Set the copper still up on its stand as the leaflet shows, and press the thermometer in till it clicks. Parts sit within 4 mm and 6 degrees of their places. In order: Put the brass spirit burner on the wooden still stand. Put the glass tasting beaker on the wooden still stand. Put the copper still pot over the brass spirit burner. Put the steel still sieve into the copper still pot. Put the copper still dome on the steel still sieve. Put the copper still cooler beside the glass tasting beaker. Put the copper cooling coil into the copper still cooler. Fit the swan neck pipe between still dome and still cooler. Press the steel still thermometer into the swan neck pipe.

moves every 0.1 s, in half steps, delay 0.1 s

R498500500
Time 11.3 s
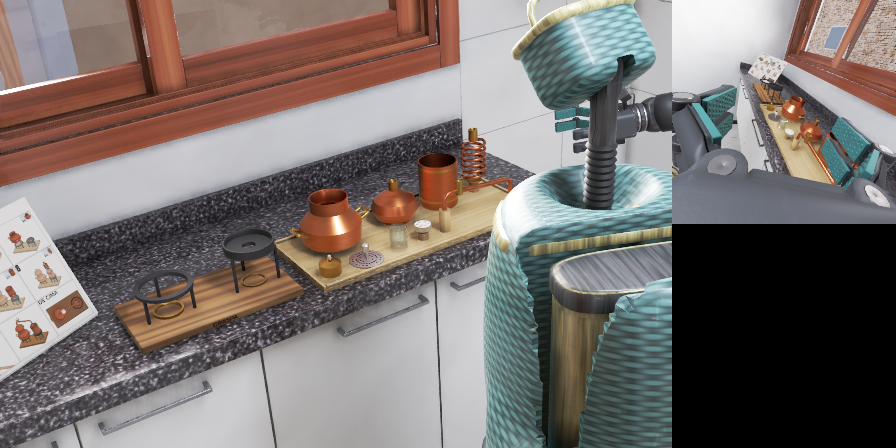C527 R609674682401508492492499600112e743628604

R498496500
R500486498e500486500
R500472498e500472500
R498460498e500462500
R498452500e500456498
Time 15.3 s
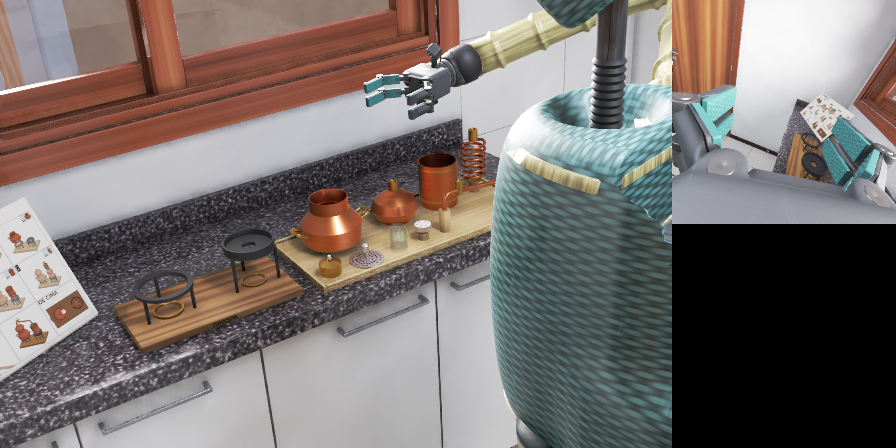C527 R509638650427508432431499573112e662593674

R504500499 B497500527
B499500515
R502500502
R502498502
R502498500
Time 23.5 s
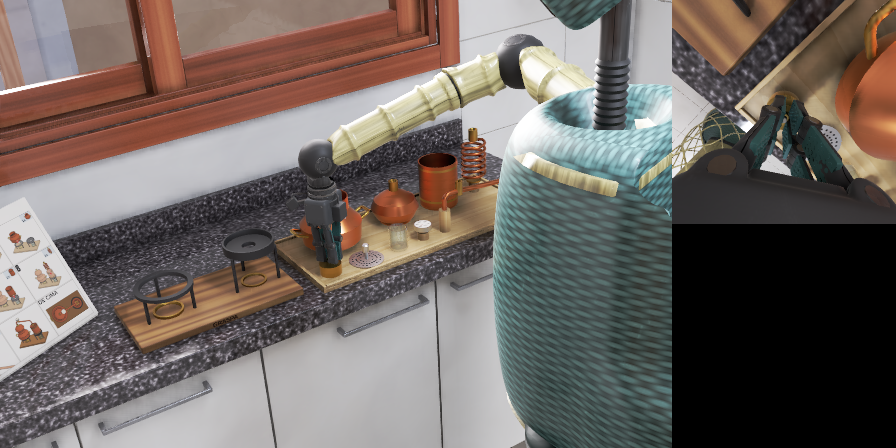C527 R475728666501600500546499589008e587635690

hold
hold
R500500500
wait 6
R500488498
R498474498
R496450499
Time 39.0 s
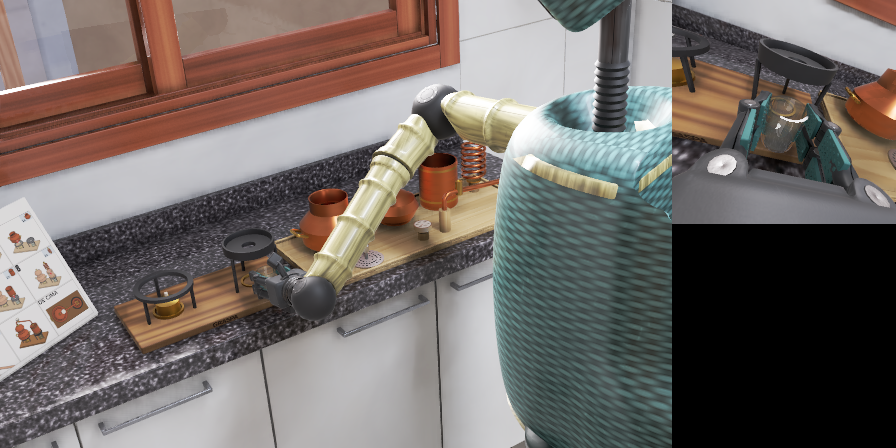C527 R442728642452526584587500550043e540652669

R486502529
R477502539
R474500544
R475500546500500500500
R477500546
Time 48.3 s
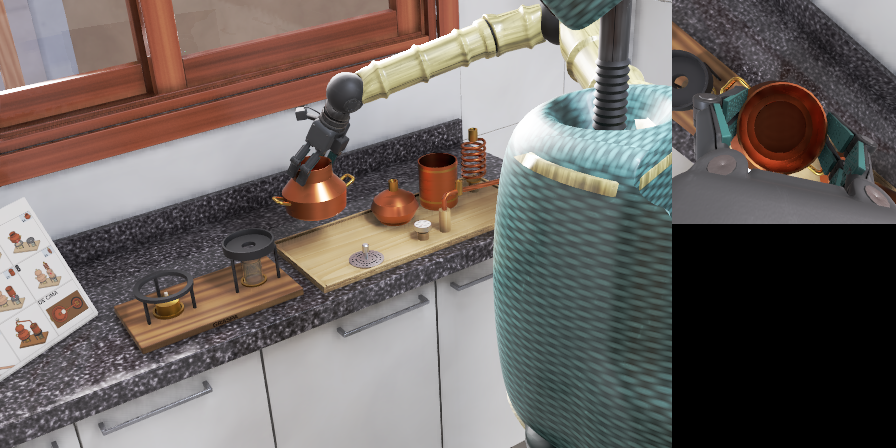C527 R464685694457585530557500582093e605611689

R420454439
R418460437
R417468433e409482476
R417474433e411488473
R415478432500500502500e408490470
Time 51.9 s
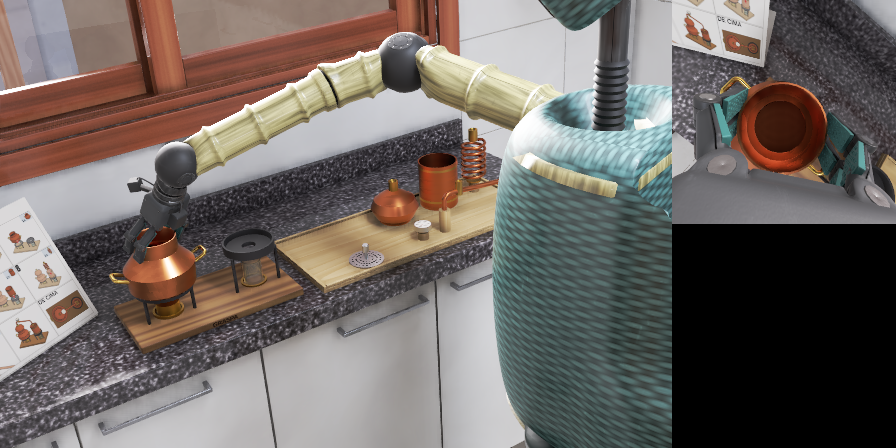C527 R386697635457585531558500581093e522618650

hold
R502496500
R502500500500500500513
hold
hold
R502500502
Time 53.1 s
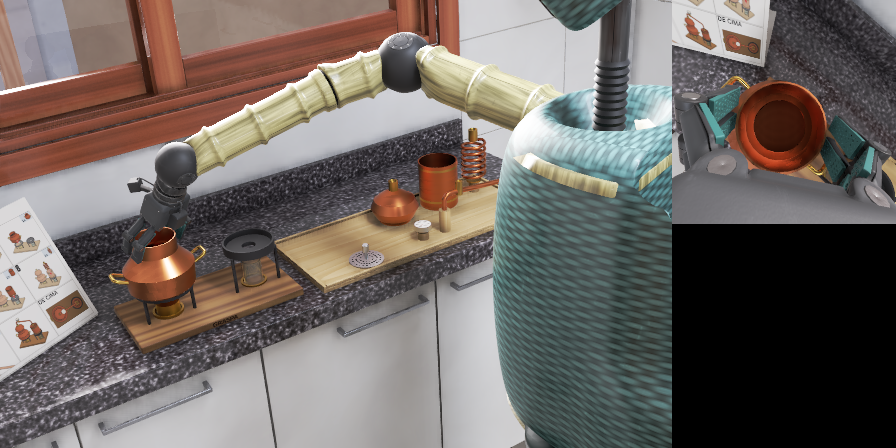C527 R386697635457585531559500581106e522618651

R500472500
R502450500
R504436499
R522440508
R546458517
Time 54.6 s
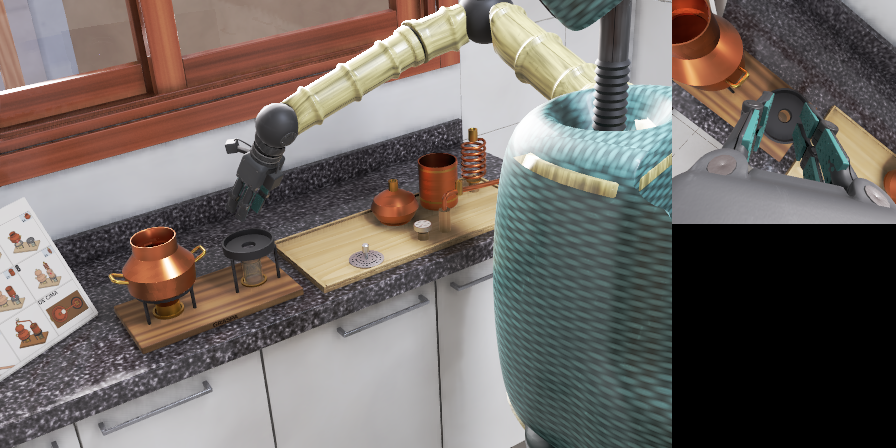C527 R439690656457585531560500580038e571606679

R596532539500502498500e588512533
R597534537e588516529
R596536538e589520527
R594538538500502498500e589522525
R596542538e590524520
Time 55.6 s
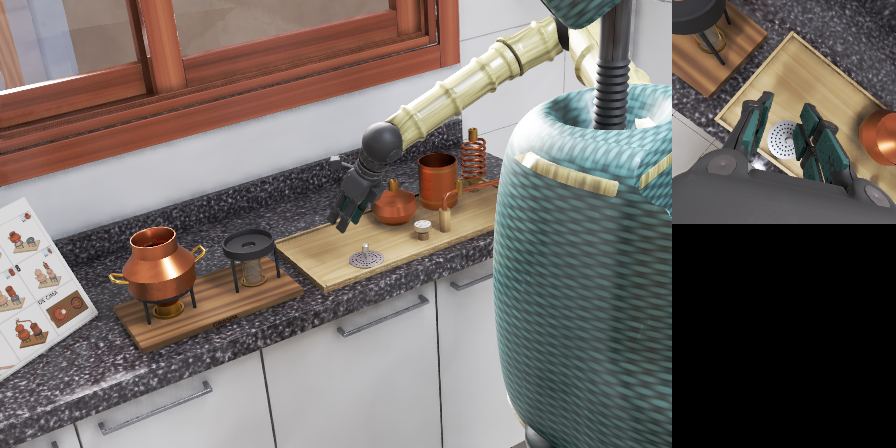C527 R489714677459586531561500579038e619619691

R533548512
R513530503
R504514499
R500504498
hold
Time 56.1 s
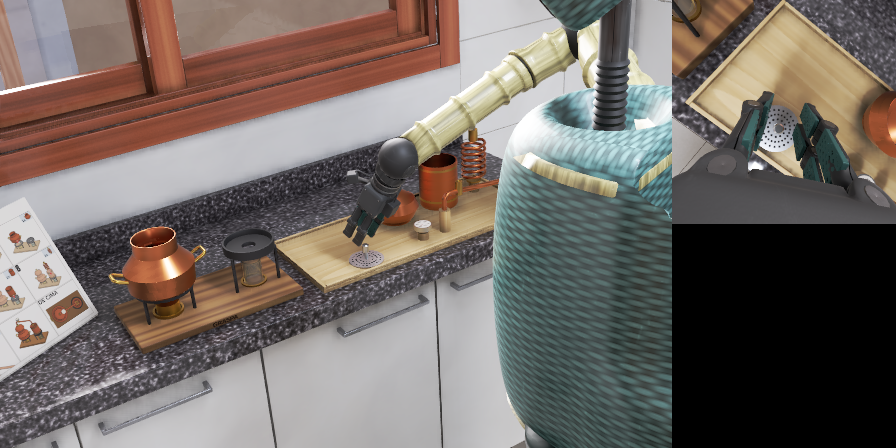C527 R494722678460586531561500579038e622623692

hold
hold
R498498498
hold
R498500500
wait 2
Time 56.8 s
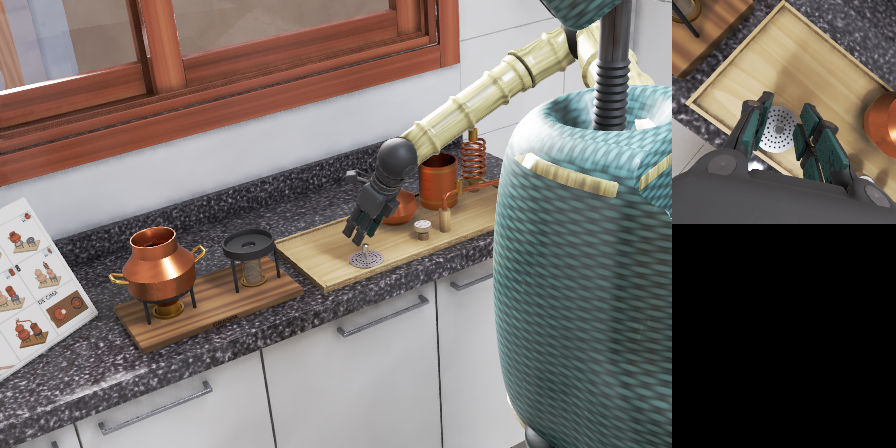C527 R493722679460586531561500579038e622623692

hold
R502506498
R502514498
R502524498
R500532498
R502528500
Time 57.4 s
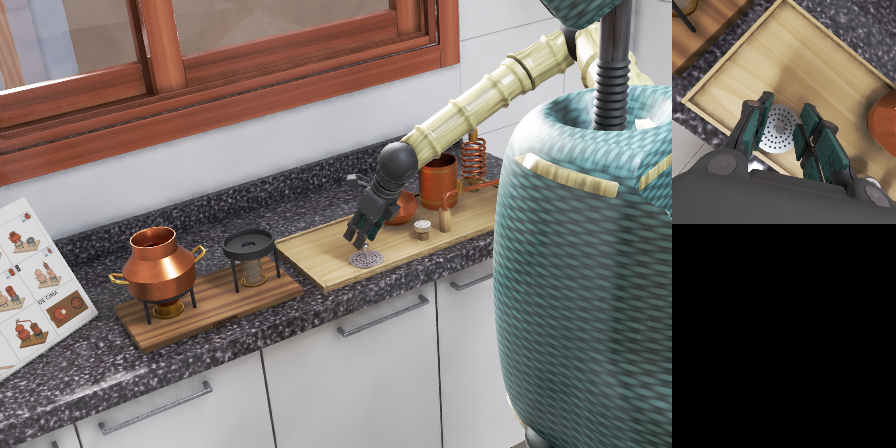C527 R494726678460586531561500579038e620625692

R502518500
hold
R500502498
R500500498500500500471
hold
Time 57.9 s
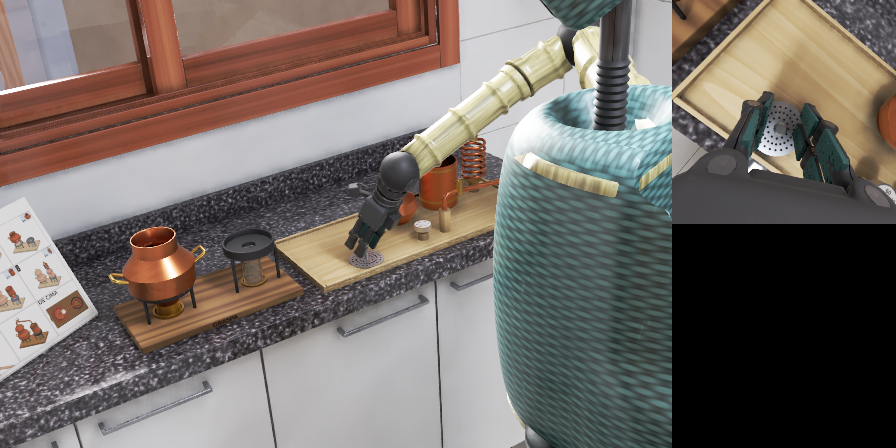C527 R494730678460586531561500579037e620627692

R498498498
hold
R500496500
R502486500
R500476498
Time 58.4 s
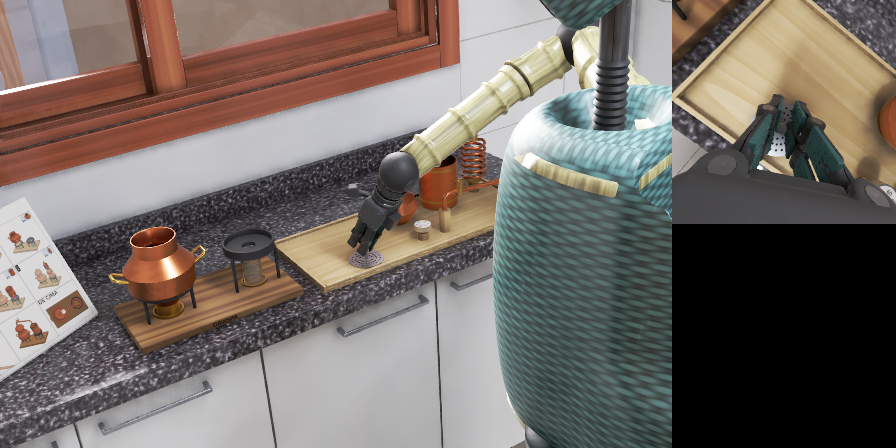C527 R494729678460586531561500579015e620626692

R498472498
R498472498
R500482498
hold
hold
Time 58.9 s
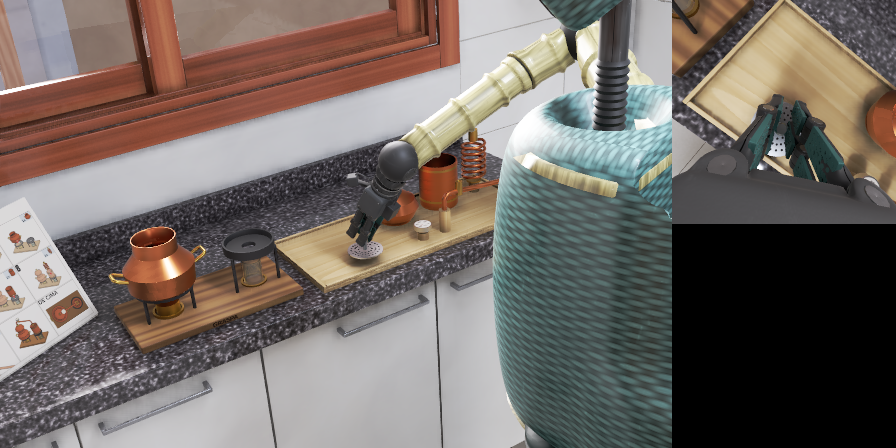C527 R494723678460586531561500579015e621623692

R500500500
R500496500
R498486498
R493476495
R480458490
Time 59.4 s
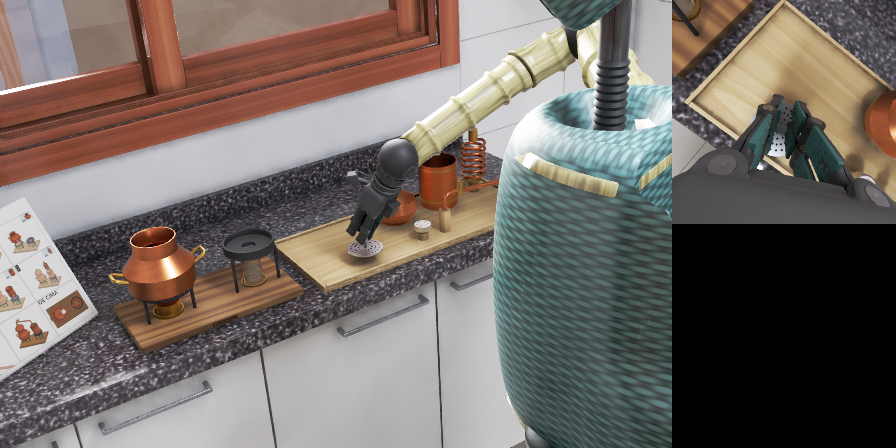C527 R493721678459586531561500579015e622622692

R462440483e473472495
R442432477e452466494
R429434472e435460491
R422436469e426462489
R417438466e424466487
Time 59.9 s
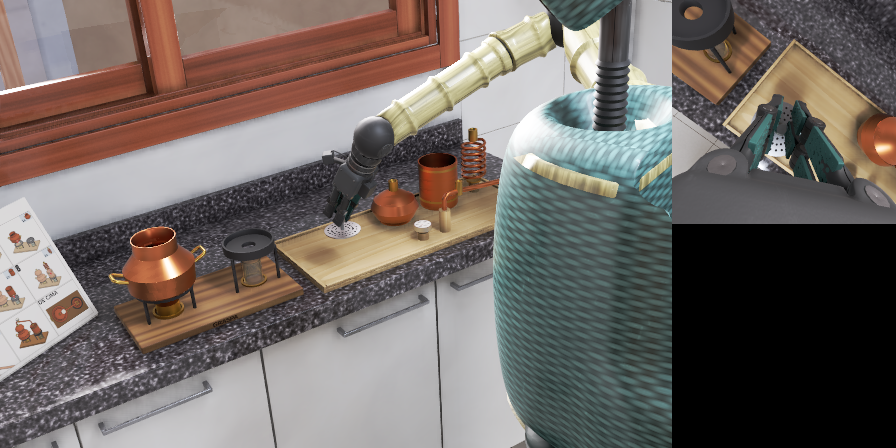C527 R477704672460586531561500579015e608613689

R417442466
R415444466
R415446464
R413446465
R413450465
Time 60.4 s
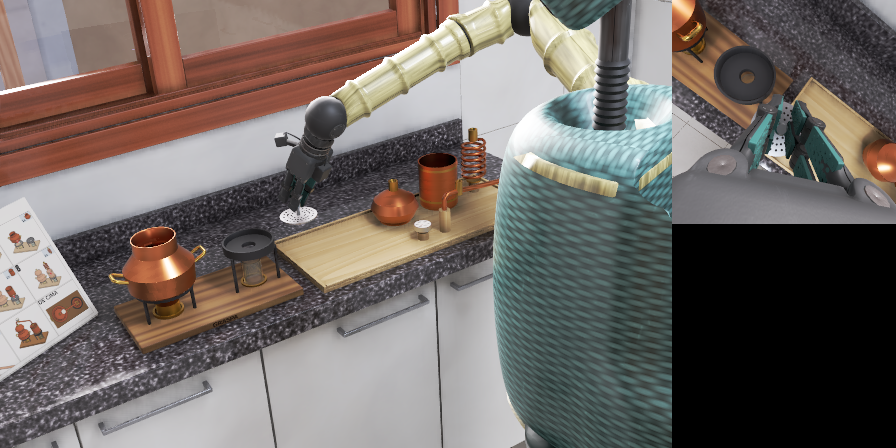C527 R454688663460586532561500579015e585603683

R413450465
R413452465
R413452465e426488466
R413454465
R413458465
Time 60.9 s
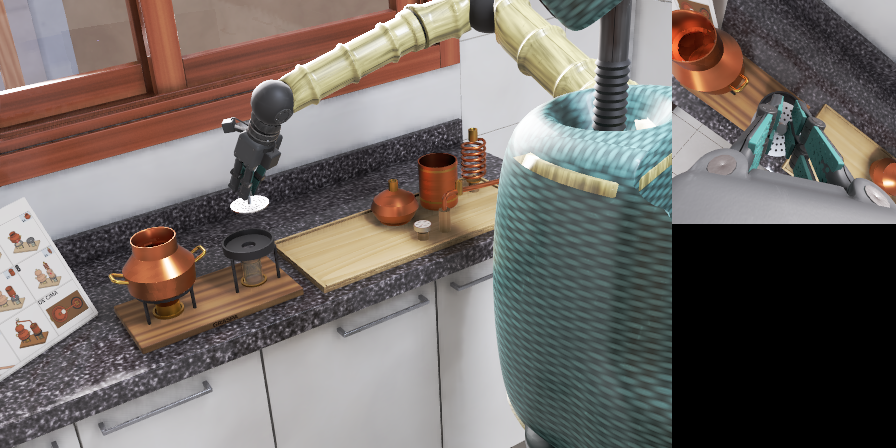C527 R430676653460586531562500579015e564599674

R411458463
R409462464
R409468464
R409476466
R409486466
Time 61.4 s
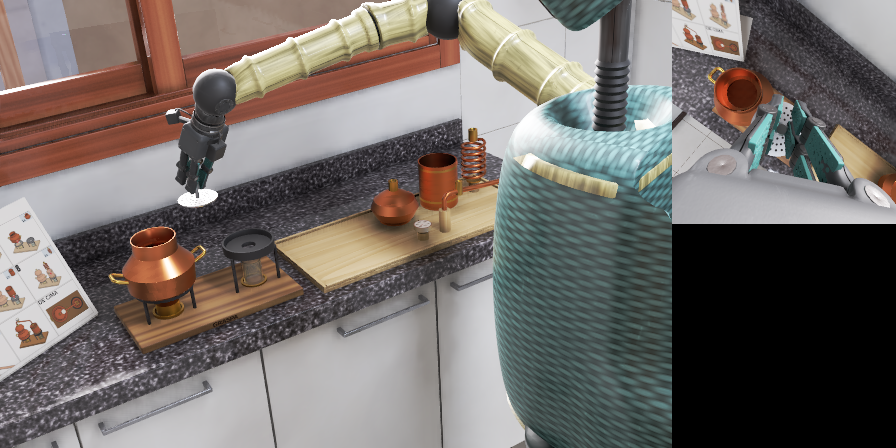C527 R405666644460586531562499579015e541598660

R413496465
R426516468
R437534474
R458546486
R478552494
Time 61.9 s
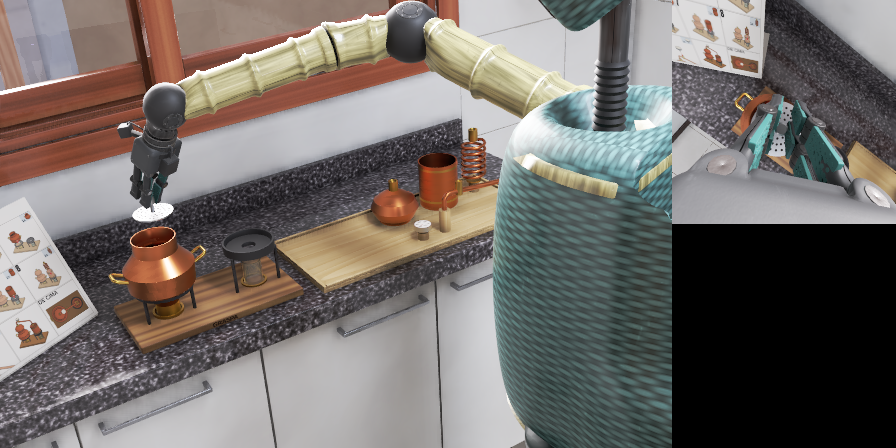C527 R386672636460586532562499579015e524605647

R493550497
R500542498
R502536500
R500532500
R500532500
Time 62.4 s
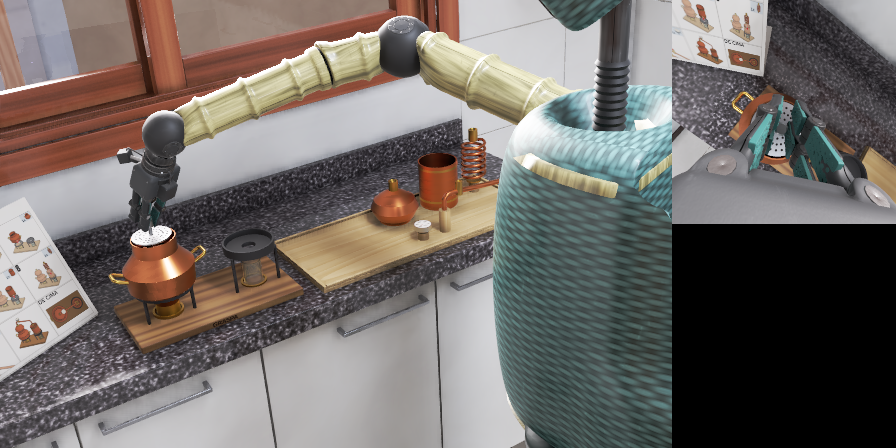C527 R385683636460586532561500579015e522610647

R502530500
R502524502
R502520502
R502512500
R500506498
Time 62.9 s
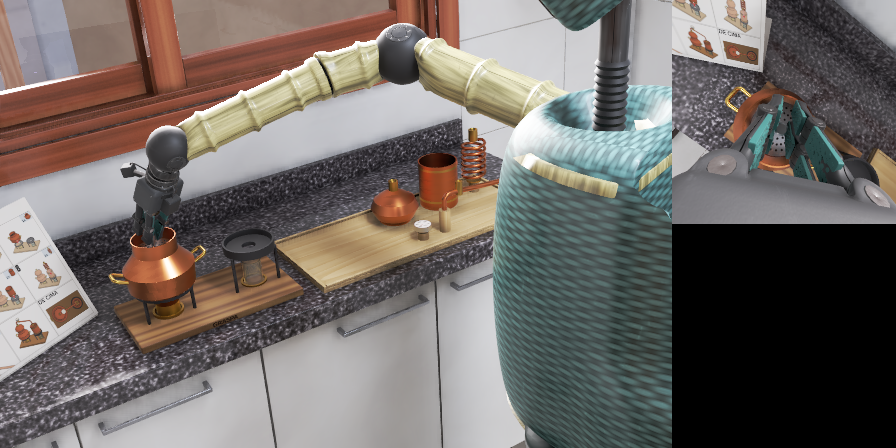C527 R385690636460586532561500579015e521613648

hold
hold
R500502500500500500515
R500502498
hold
hold
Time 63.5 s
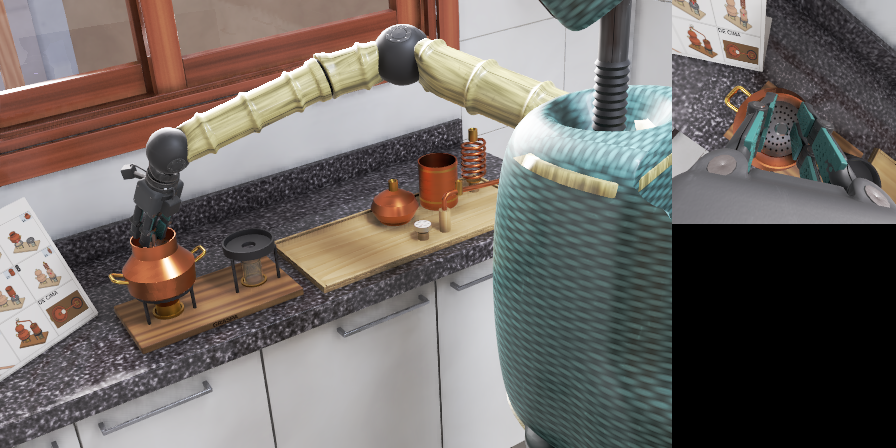C527 R385690636460586532561500579030e521614648

hold
hold
R500500502
hold
hold
R502500500
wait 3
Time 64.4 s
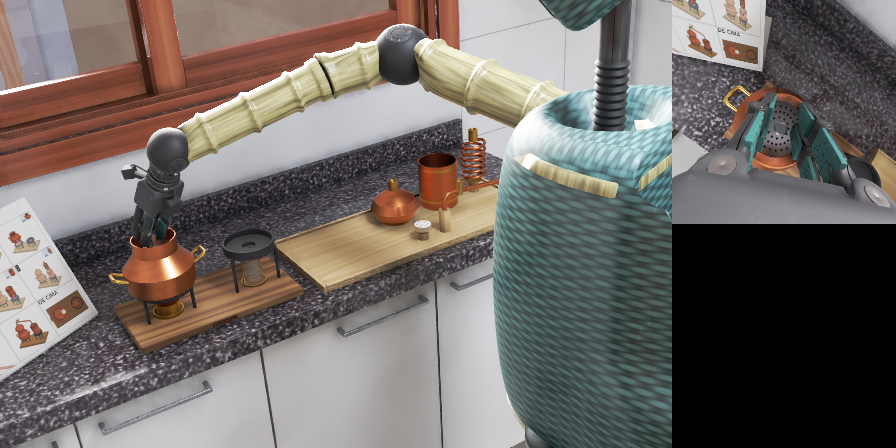C527 R385690636460586532561500579030e521614648

R500486500
R500472500
R502452500
R507438503
R521442514
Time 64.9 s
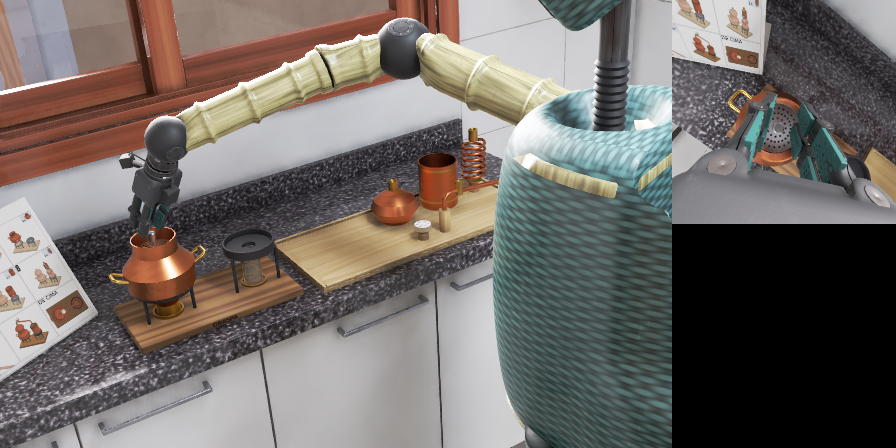C527 R386681636460586532561500579030e523609648

R543458530
R565472550500502500500e562480553
R582484561500502500516e576484562
R587494564500502500500
R589500563
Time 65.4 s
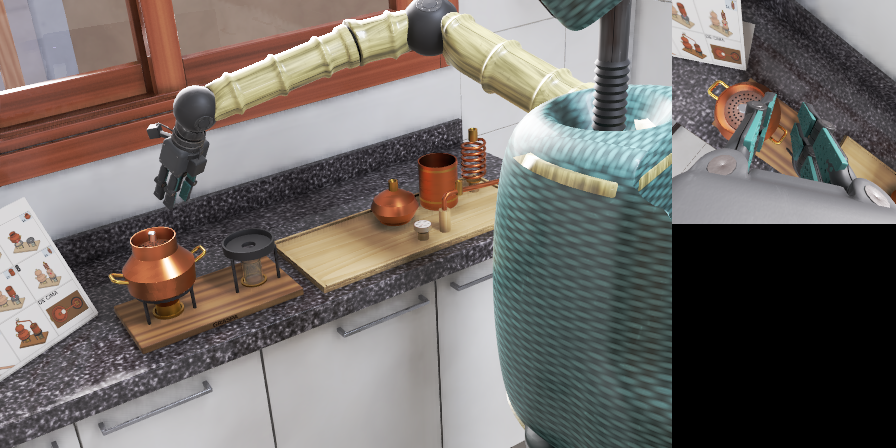C527 R404674650459585533562500578046e541602662

R589504563500504498500
R591508565
R591512567500504498500
R591512567
R589512565500502500500
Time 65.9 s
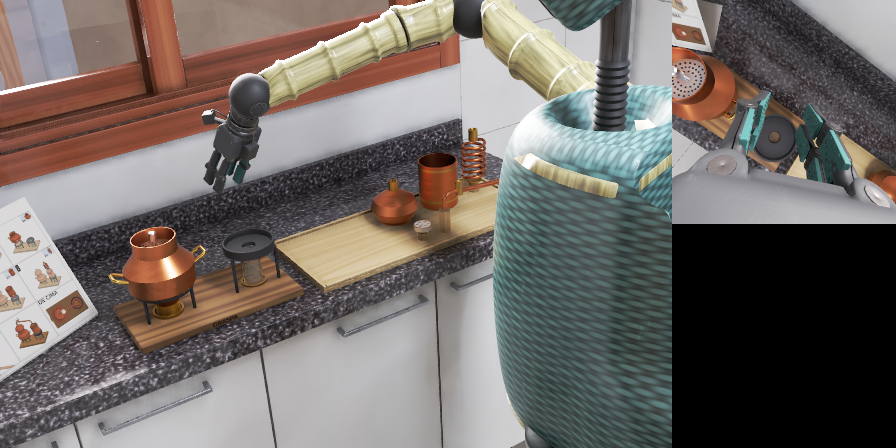C527 R429676668461585534565500576046e565600675

R589514563500504500500
R589516563
R586516562e590518532
R586516562500504500500
R589518563
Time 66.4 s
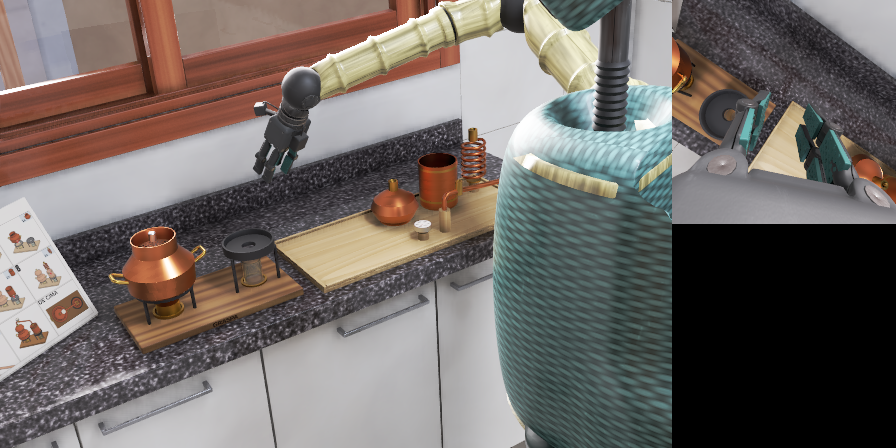C527 R453680685461585535567500575046e591604685

R588516561
R588518561500502498500
R586520562500504498500
R584522562500504500500
R589524563502504500500e589532508
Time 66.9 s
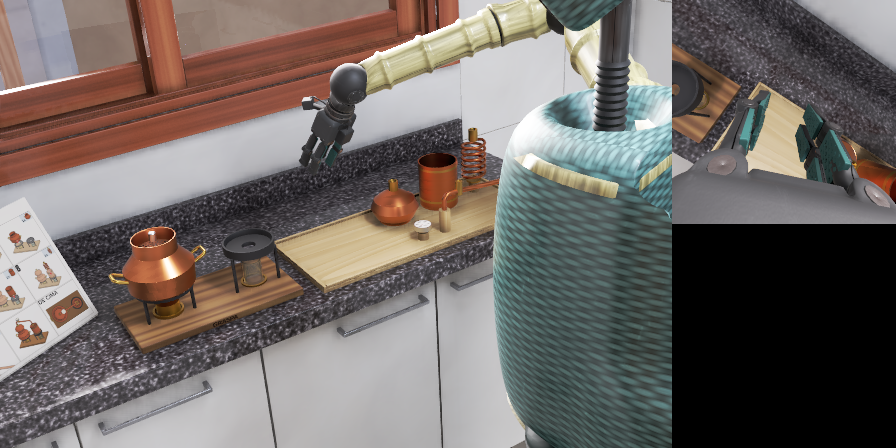C527 R477686703461585536568500573046e616609689

R588524561
R586526562500502500500
R586528560500504500500
R583534558
R579538555
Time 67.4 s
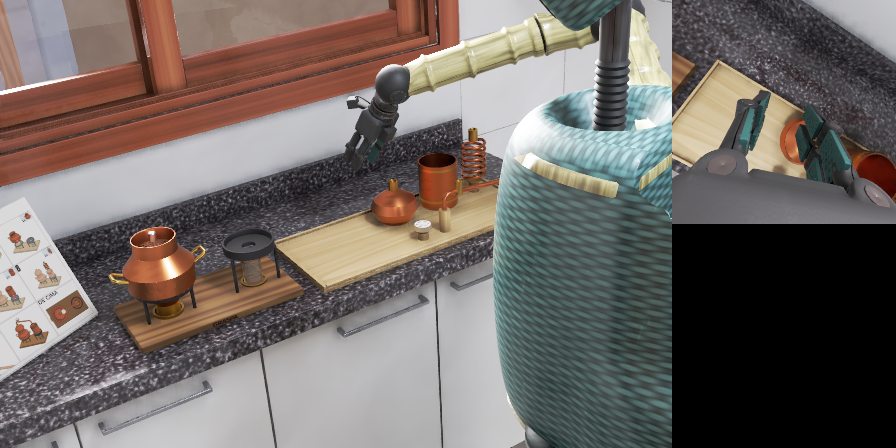C527 R501694720462585537570500571046e640617689

R572546551500502500500
R557546539500504500500
R535540523
R514530509
R502514502
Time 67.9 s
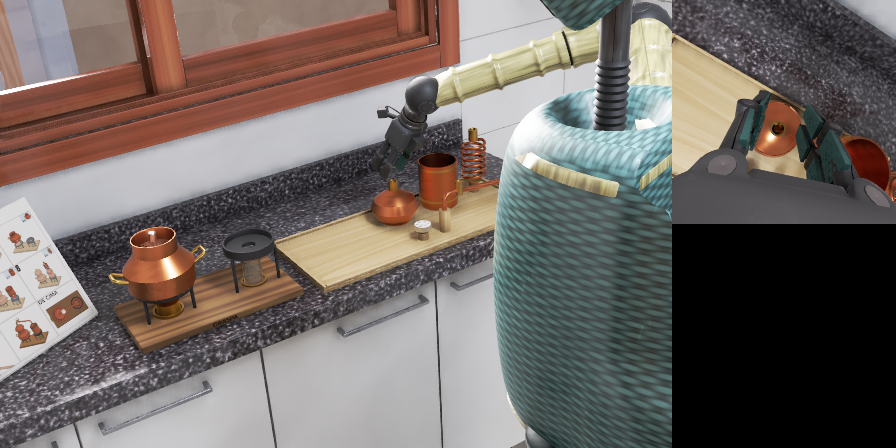C527 R514705729463585537571500570046e650624687

hold
R500498498
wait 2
R498498498
R495498497
R497496496
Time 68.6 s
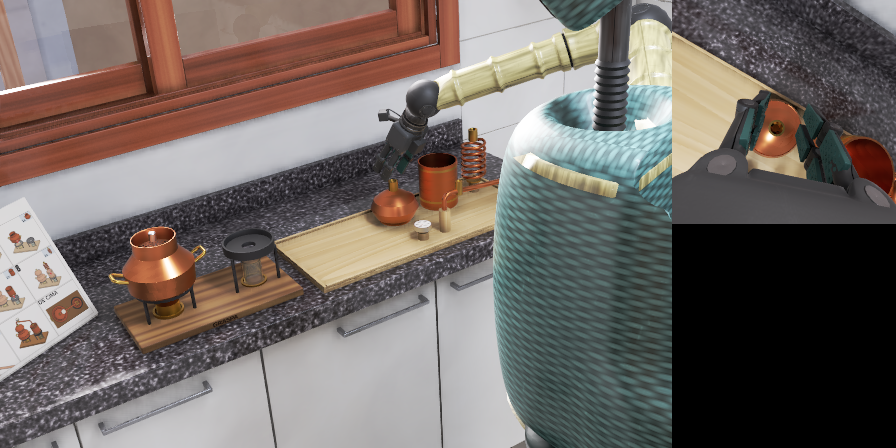C527 R514706729463585538571500570046e649624687

hold
R500498498
hold
hold
R498506498
R497516496
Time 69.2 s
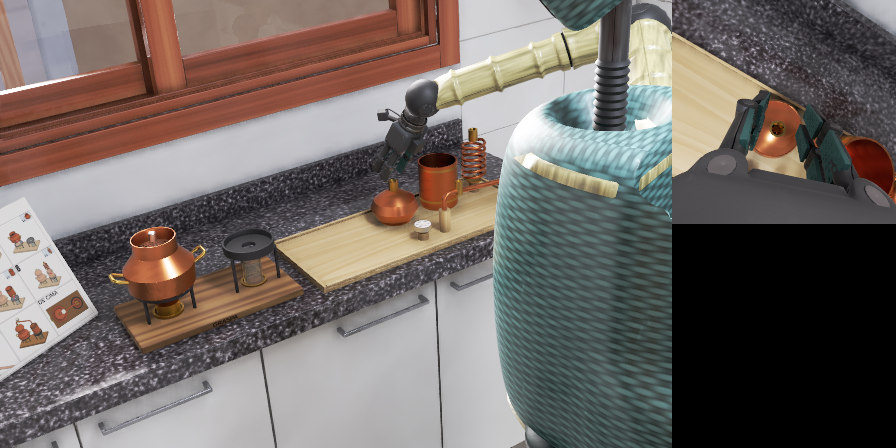C527 R514705729463585538571500570046e649624688

R497528496e493512504
R500532498e495514503
R502528500e498512502
R502518500
R500508498
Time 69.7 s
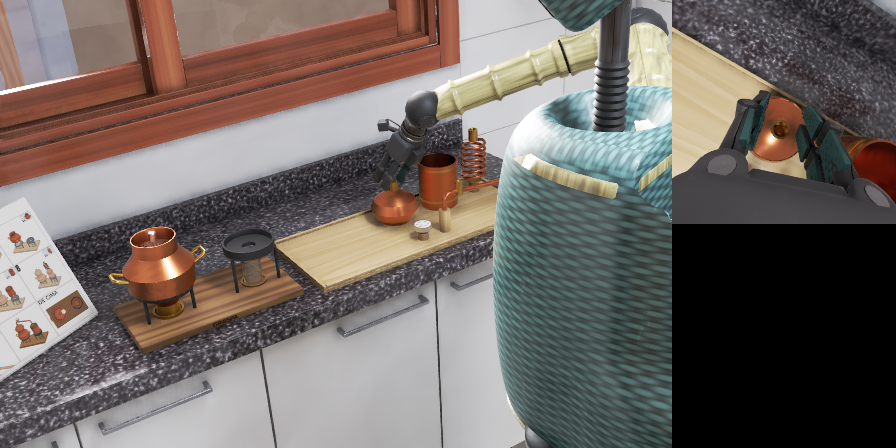C527 R514713729463585538571500570046e648626688

hold
R497500496
R498500498502500500468
hold
R502498498
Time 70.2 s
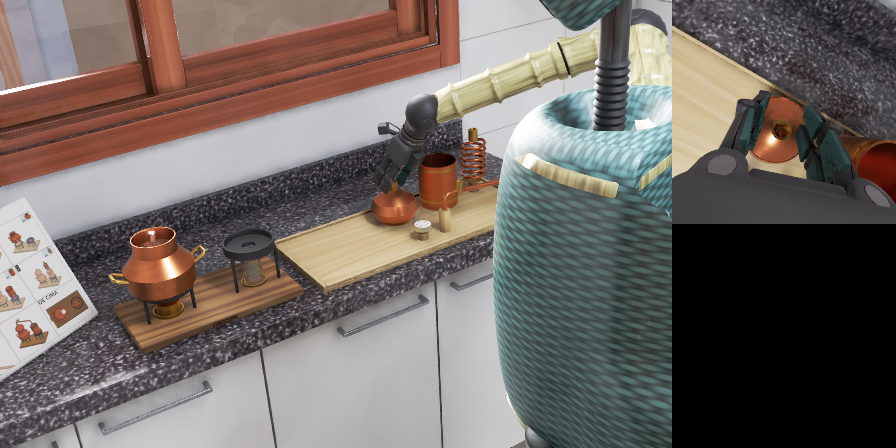C527 R513714729463585538571500570041e647627688

R502498498
R500498498
R498498498
R500496498
R500486498
R498474498
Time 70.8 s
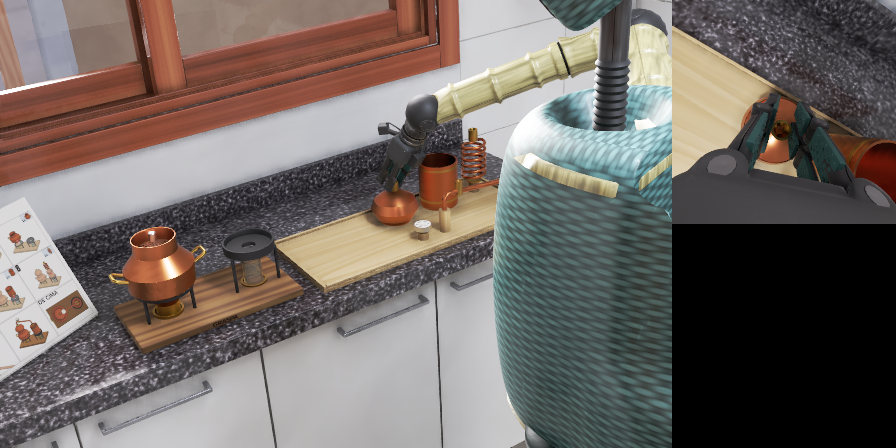C527 R514713729463585538571500570023e648626688

R498468498
R500468498
R500480498
R500492498
R500498498
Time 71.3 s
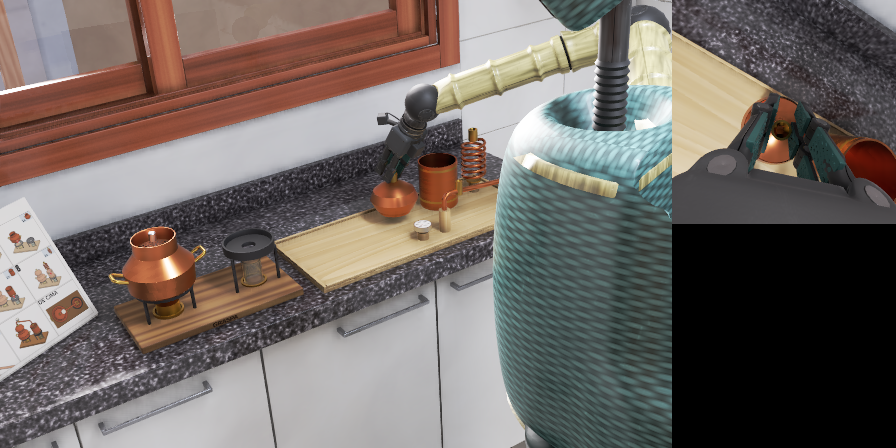C527 R514707729463585538571500570023e649625688

R502498498
R502496498
R499484496
R495470495
R481450486
